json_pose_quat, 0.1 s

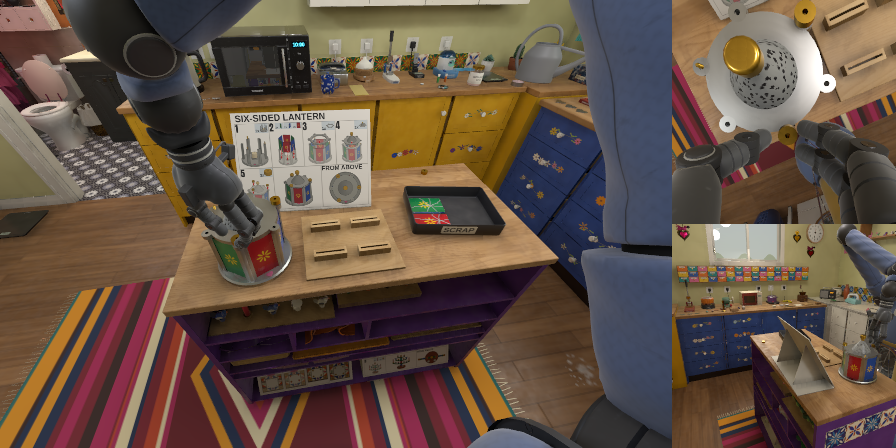R 545 121 183, 12 -2 -99, -48 -87 -4, 28, tips 0 -26 177, 15 24 178, -15 24 178. Camera 137 -18 554, 72 -13 -68, -18 -98 0
{"arm": {"position": [0.545, 0.121, 0.183], "rotation": [0.006, -0.966, 0.250, -0.063], "gripper": 0.028, "thumb": [0.000, -0.026, 0.177], "index": [0.015, 0.024, 0.178], "middle": [-0.015, 0.024, 0.178]}}

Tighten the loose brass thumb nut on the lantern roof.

{"arm": {"position": [0.544, 0.121, 0.182], "rotation": [-0.002, -0.997, 0.048, -0.063], "middle": [-0.015, 0.025, 0.178]}}
